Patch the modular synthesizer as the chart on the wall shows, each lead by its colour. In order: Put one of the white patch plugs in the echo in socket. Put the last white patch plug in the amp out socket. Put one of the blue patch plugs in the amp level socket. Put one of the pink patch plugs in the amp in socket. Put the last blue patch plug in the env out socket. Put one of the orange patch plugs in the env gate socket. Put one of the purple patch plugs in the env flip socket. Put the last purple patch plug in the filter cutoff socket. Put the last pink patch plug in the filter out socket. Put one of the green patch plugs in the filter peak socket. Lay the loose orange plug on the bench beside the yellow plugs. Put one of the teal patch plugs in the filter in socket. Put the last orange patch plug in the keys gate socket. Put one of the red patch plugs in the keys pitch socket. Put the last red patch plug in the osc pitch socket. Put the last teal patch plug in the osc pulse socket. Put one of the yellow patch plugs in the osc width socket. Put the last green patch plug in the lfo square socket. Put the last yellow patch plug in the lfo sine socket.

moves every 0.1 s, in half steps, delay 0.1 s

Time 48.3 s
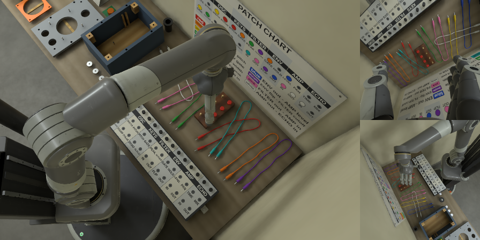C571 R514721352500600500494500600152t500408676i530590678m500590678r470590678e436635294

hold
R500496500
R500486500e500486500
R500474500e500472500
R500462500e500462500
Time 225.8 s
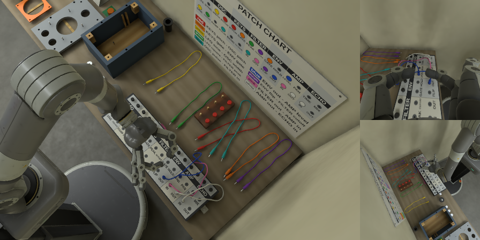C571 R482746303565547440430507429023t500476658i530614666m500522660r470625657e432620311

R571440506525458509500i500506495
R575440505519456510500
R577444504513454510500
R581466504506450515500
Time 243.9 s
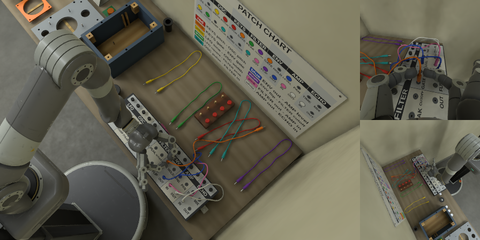C571 R481769306568544441434501425010t500483658i530625657m500516660r470625657e432640337

Rt500504500m500495500
Rt500504500m500495500
Rt500502498i500499501m500494497r500499501
Rt500510493i500494505m500483489r500494505
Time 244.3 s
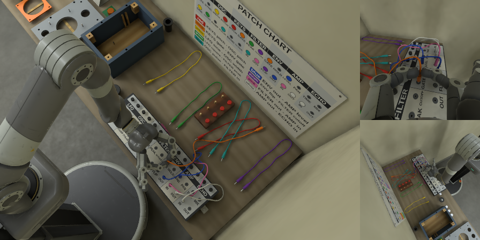C571 R481768306568544441434501425002t500486659i530625657m500512661r470625657e432640337

Rt500516489i500493506m500473481r500493506
Rt500518488i500492506m500472479r500492506
Ri500492506m500473480r500492506
Ri500492506r500492506
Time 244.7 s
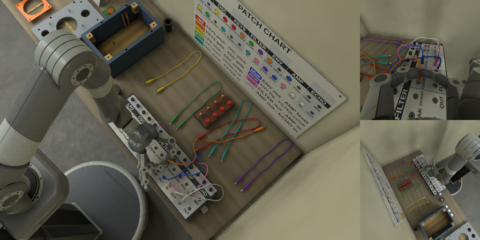C571 R481768306568544441434501425000t500487657i530618662m500509659r470618662e432640337

R499502503t500515490i500492505m500475482r500492505
R500504504t500512493i500492505m500479487r500492505
R498506505t500509495i500492505m500484491r500492505
R499506503t500510495i500492505m500483490r500492505
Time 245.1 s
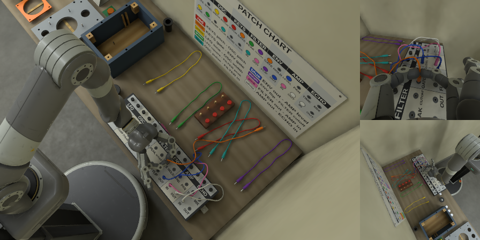C571 R481769306568543441434501425000t500488657i530608669m500509659r470608669e432640338

R501506502t500512493i500492504m500480487r500492505
R500506500t500514491i500492504m500477484r500493503
R500508500t500516490i500494503m500475482r500496502
R500510500t500517489i500496502m500472480r500498501
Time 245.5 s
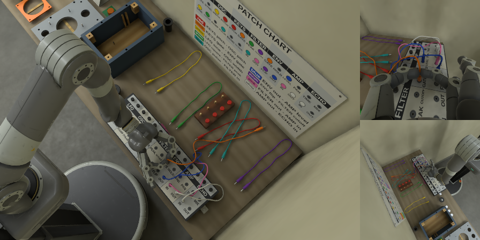C571 R481770307568543441434502425000t500487657i530598675m500509660r470598675e432641338

R500510500r500498501
R500510500
R500512500
R500516500
